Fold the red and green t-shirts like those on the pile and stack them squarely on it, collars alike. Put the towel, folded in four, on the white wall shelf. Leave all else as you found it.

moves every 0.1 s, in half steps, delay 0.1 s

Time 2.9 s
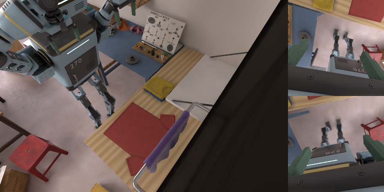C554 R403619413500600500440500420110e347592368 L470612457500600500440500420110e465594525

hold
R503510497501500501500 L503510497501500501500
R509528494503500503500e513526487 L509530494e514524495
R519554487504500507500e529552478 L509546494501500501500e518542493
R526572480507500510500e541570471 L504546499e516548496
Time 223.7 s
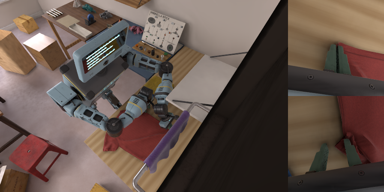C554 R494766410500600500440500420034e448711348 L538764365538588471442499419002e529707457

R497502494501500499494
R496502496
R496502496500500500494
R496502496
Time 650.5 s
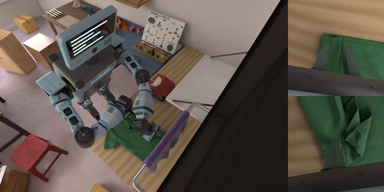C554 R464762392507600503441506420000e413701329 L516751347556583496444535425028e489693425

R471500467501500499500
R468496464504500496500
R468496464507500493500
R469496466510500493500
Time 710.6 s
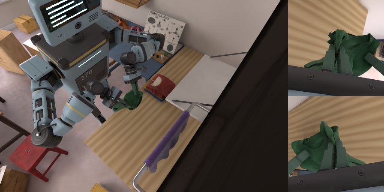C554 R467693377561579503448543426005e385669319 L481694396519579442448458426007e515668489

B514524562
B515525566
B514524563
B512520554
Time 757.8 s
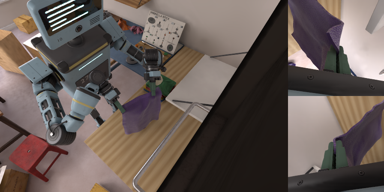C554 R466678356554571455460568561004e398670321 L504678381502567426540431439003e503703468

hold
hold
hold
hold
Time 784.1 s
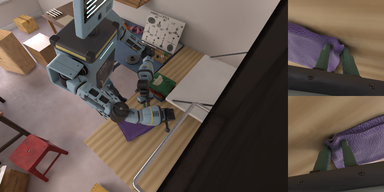C554 R510766385466591524418483446022e458689360 L493765409509591458583517554021e496710509

R496504496497500506495 L497506497499500504496
R494504497497500506500 L494504497497500506500
R494504497499500504497 L496504499497500506495
R496504496497500503500 L494504497
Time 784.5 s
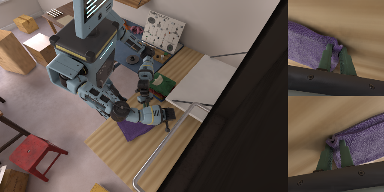C554 R509766384463590522418479446014e459688362 L492765408505590456582521554013e496711509

R496504496497500503493 L497504497499500501493
R494504497499500501493 L494504497500500500493
L496506499501500501495
R497504497 L496504499501500501495
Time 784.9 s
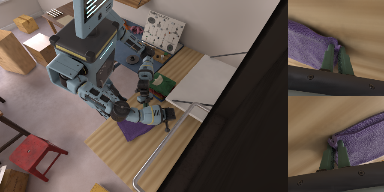C554 R509766384461590521419478446009e459688362 L492765408504589456582522553010e496711509

R497504497 L497504500500500500495
hold
R497506497 L500506500
hold
hold
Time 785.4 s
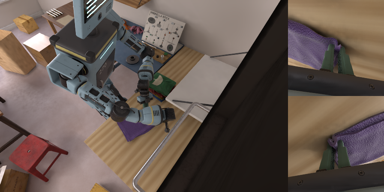C554 R508766384461590521419478446009e458688361 L491765407504589455581523553010e496711509

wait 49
R496498499501500499500 L497498500503500497500
R496488499503500494500 L496488499506500494500
R496482499504500493500 L494482497507500493500
R497478497504500493500 L497480497507500493500
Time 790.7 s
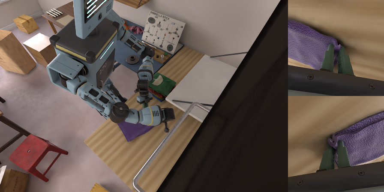C554 R508765384462590522418479446008e457688358 L491764408505590456582521553010e496711508

R497478500504500493500 L497480500504500493500
R497478500504500493500 L496480499504500493500
R496480499506500494500 L496480499506500494500
R496482499506500494500 L496482499506500494500
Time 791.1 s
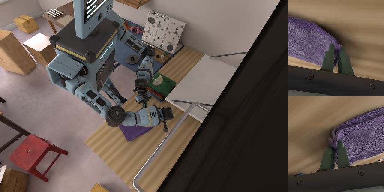C554 R507760383468591525417486446008e454686352 L490759407511591460583514554009e497709505

R497488500 L497490500504500496500
hold
hold
hold
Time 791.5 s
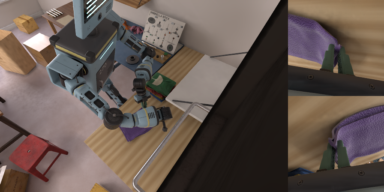C554 R506757383470591527417489445008e452685348 L490757407513592463583510555009e498708503

R490490496503504497500 L493490499500502497500
R480478494503506494500 L484478498501504496500
R473472493504506493500 L479472498503506494500
R475474497506504494500 L480474500503506494500
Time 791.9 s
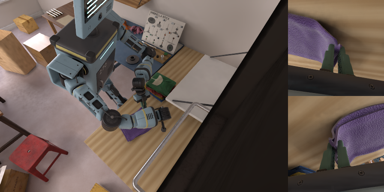C554 R505755382473592529415491447008e448684344 L488754407515592463584508553009e498707502

R477474497504504496500 L482476501501506496500
R479472498503506494500 L483474503501506496500
R479472498504506493500 L486472505501506493500
R479472501504508493500 L489472506501508493500
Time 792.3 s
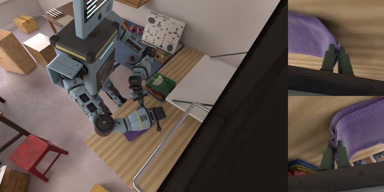C554 R499748382478592533413497450008e441681337 L484748407517592464587504550009e499705500

R480470503503510494500 L487472507503508494500
R480470503503510494500 L489470508504510493500
R482472504504510493500 L491470508504510493500
R482472504504510493500 L491470508503510494500
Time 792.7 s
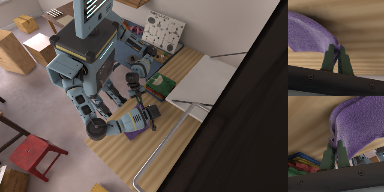C554 R495742382485592536410502456008e434679331 L482742409519591464590498544009e501702499

R482470504503510494500 L491468508503510494500
R480468505503510494500 L490468510503510494500
R482470507503510494500 L491470511504510493500
R484472507503510494500 L493472510503510494500
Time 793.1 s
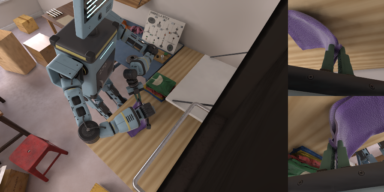C554 R491735383492592539407508463008e427676326 L480735411521591465593493537009e503699498

R491482506503508497500 L496482507503506497500
L500494503501502499500
hold
hold
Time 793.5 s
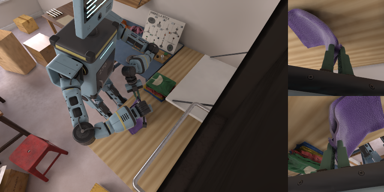C554 R488731384496591541406511468008e423675324 L479731412522591465594490533009e504696497

hold
L500500500
hold
R500486500501504496500 L504486501500504497500
R500464503502510490500 L510464504502510490500
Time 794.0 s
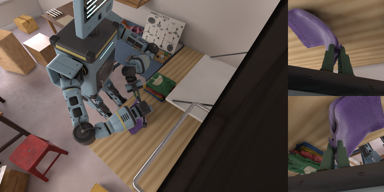C554 R488731384496591541406511468008e423675324 L479731412522591465594489532009e504696497

R499446504502514487500 L514448509502514487500
R500442506503514486500 L514442509504514487500
R501444507503514486500e475474486 L515442510504514487500
R501444507503514486500 L517444509503514486500
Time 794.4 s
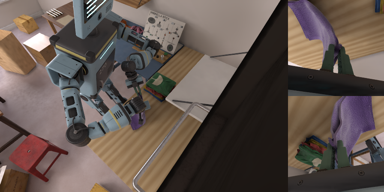C554 R488720385509590542405520477007e418672321 L482720414527590465595480523009e507689497

R503444509503516486500 L518446510503514486500
R504444507503516486500 L518446510503516486500
R504446507503514486500 L520446512503516486500
R506446509503514486500 L520446512503514486500
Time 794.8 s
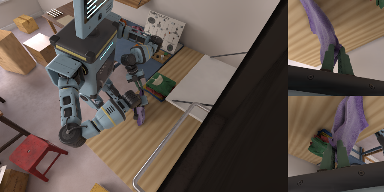C554 R489708387523588542405531489007e414667319 L486708416532587463595469511009e511680498

R507446510500514486500 L520446512502514487500
R508446509499516484500 L522446512499514487500
R508446511500516486500 L525446512499514487500
R508448511499516487500 L524446513499514487500e511458528
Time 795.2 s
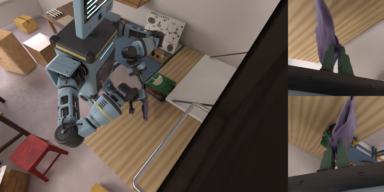C554 R490696389537584539409541499007e412663318 L490696419537584459592460501009e513672501

R510448513497514486500 L525448514497514486500
R511448514497514486500 L527448513497514486500
R513448516499516487500e517476503 L528450514500516486500
R513446516500516486500e517470506 L528448514500516486500
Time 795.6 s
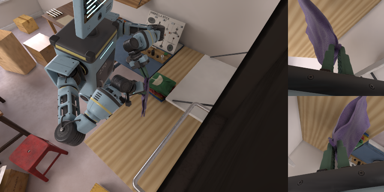C554 R492685392549580533414550508007e414660318 L496685421541579454587451492009e515664507

R513446516499516484500e521476507 L528448514499514487500
R513448516497514486500e525478509 L528446512497514486500
R514450517499514487500 L530450513499514487500
R514446517499516484500 L530446513499514487500
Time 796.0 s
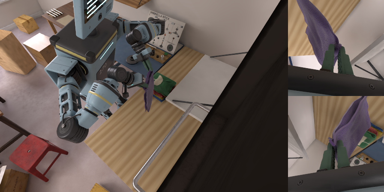C554 R495673396561575526420558517007e418654320 L502673424543574448579442482009e516658515

R513448516497514486500 L528448514499514487500
R513448516497512489500 L527448513496512487500
R514446517497512489500 L527448513496510490500
R515446516496510490500 L530448513496510490500
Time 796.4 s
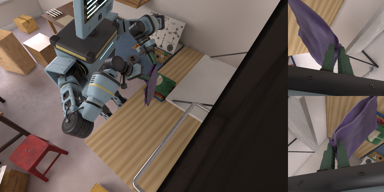C554 R498662399570569519429566524007e425649323 L508662427544569442572434476009e516653522

R515446516496510490500 L530446513496508490500
R518446516496510490500 L527446513497508491500
R518446516494510491500 L528448514497508491500
R520448514496508493500e527458530 L528448514494510491500
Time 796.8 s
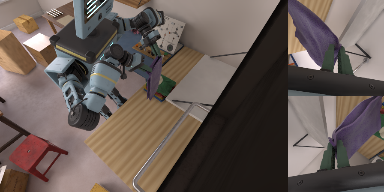C554 R502650403576564511435571526007e433641328 L514650430544565438565429473009e516650528

R521446516496508490500 L530446513494510491500
R521446516496510490500 L530446513496508490500
R520448514496510490500 L530450513496508490500
R521448513496510490500 L530448510496508490500
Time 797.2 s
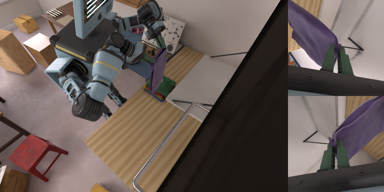C554 R506639406580560504442576528007e438633334 L520639433544559432558424471009e514647533

R522448512496510490500 L530448510496508493500
R521450510496508490500 L531450509496508493500
R521452510496508490500 L531452506496508490500
R523452509496510493500 L530454505496508490500
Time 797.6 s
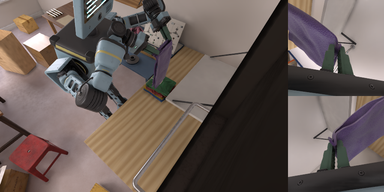C554 R511628409584554497449581529007e443626341 L527628434543554428552420470009e514645535

R523452506496510493500 L531454503494508491500
R524454505494508491500 L534454500494508491500
R528456500494506491500 L538456496496506493500
R531458495494506491500 L541458493496506493500
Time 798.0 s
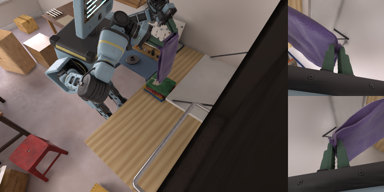C554 R516619410586550490455584530007e445620347 L533619435542549424545416470009e513643535

R534458492494508491500 L543460489494506491500
R538458491494508491500 L544460488494506491500
R540460489494506491500 L545460489494506491500
R540460486494506491500 L545460486493506493500
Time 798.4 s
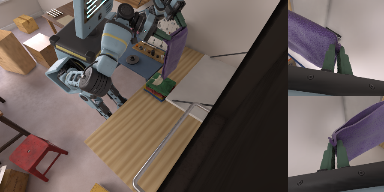C554 R523610409588544484461588529007e447616353 L542610433540544420539412471007e514641531

R531468489496506493500 L537470489496504496500
R516484493 L517486495
L506496500499498499500
hold
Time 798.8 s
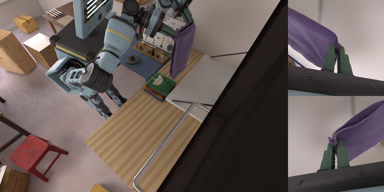C554 R530603407589540480466590527007e448614356 L549604430539540417535410472007e514638526

hold
hold
hold
hold
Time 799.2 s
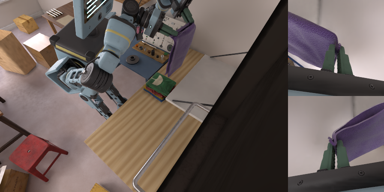C554 R530603408590540480466590527007e448614356 L549604430539540417534410473007e514639527

hold
hold
hold
hold
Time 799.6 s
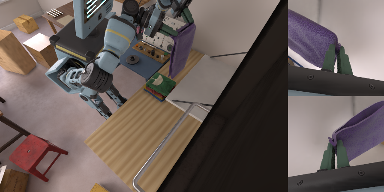C554 R530603408590539480466590527007e448614356 L549604430539540417534410473007e514639527

hold
hold
hold
hold
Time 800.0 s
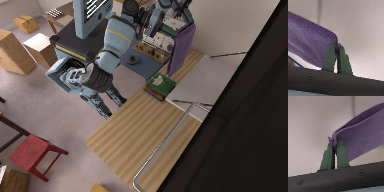C554 R530603408590540480466590527007e448614356 L549604430539540417534410473007e514639527

hold
hold
hold
hold
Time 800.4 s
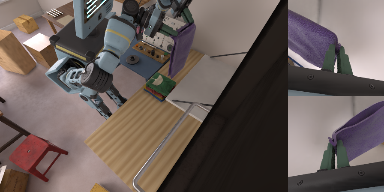C554 R530603408590540480466590527007e448614356 L549604430539540417534410473007e514639527

hold
hold
hold
hold
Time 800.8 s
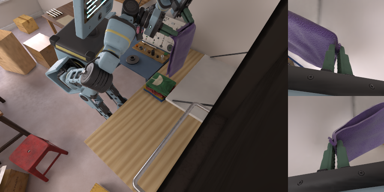C554 R530603408590540480466590527007e448614356 L549604430539540417534410473007e514639527

hold
hold
hold
hold
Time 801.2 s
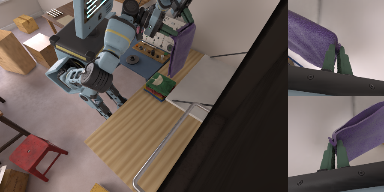C554 R530603408590540480466590527007e448614356 L549604430539540417534410473007e514639527

hold
hold
hold
hold
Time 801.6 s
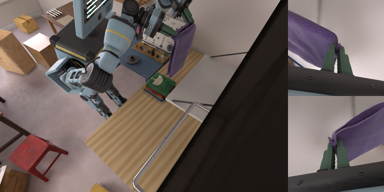C554 R530603408590540480466590527007e448614356 L549604430539540417534410473007e514639527

hold
hold
hold
hold
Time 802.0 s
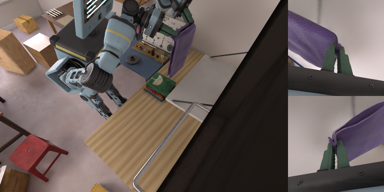C554 R530603408590540480466590527007e448614356 L549604430539540417534410473007e514639527

hold
hold
hold
hold
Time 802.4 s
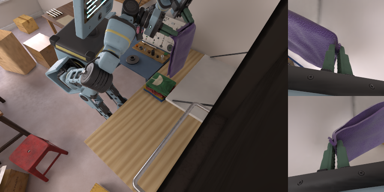C554 R530603408590540480466590527007e448614356 L549604430539540417534410473007e514639527

hold
hold
hold
hold
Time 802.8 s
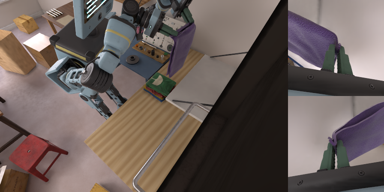C554 R530603408590540480466590527007e448614356 L549604430539540417534410473007e514639527

hold
hold
hold
hold
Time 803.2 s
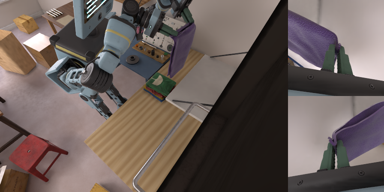C554 R530603408590540480466590527007e448614356 L549604430539540417534410473007e514639527

hold
hold
hold
hold
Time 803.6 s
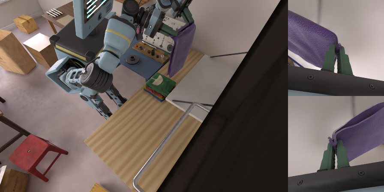C554 R530603408590540480466590527007e448614356 L549604430539540417534410473007e514639527

hold
hold
R511502489 L511502492501500499500
R524504479 L523502480
R533506474 L529504475499500499500
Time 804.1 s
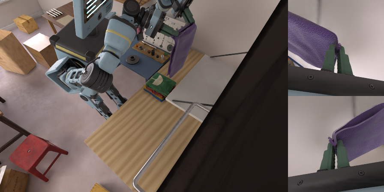C554 R532603406590539480466590527007e449614356 L551604429539540417534410473007e514638526

R531506475499500499500 L529504478499500499500
R530506479 L527506479
R527506479 L526504480499500499500
R527510479 L526508480
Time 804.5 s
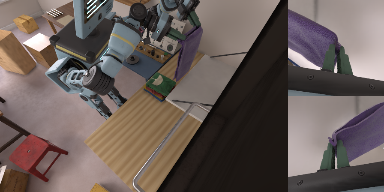C554 R539605401590539479467590527007e450616355 L557605424539539417533410473007e514638521

R527512479499500499500 L526512480499500499500
R526516480 L526516480
R524520482499500499500 L527520482499500499500
R524522482 L526522483
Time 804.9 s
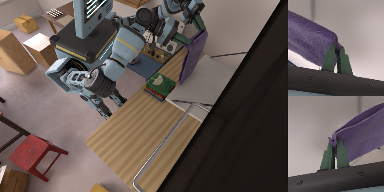C554 R544608397590539479467591526007e451619354 L562607420539538416532409474007e514639516

R524522482500500497500 L524524482
R523522480 L524522482
R523522480499500499500 L524522482500500497500
R523522480 L524522482
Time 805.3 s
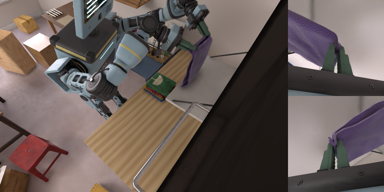C554 R550612393590537479468591526007e452623353 L568612416539537416532409474007e515641513

R524522482 L524524485500498500500
R524522482 L524522485
R521524482 L523522483
R521524482 L523524483
